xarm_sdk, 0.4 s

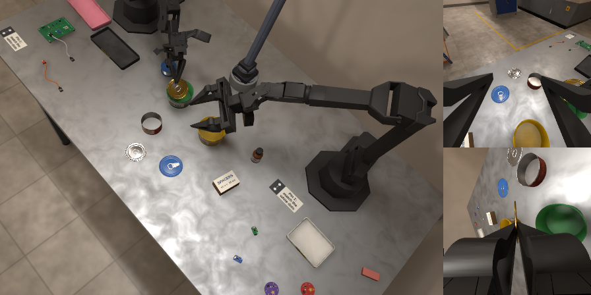R 242 -86 137, 39 58 -71, -30 -65 -70, 0. L 324 65 209, 64 -56 -53, -66 -75 0, 66. Camera 711 381 1028, -40 -22 -89, -68 72 13
right.set_servo_cartesian([242.2, -86.2, 136.6, -135.7, -4.5, -29.3])
right.set_gripper_position(0)
left.set_servo_cartesian([324.3, 64.9, 208.9, -179.8, -58.0, -41.4])
left.set_gripper_position(850)

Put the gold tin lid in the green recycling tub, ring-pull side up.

right.set_servo_cartesian([213.2, -100.6, 132.3, -145.9, -1.0, -32.5])
left.set_servo_cartesian([324.4, 64.7, 209.0, -179.8, -58.0, -41.5])
left.set_gripper_position(845)
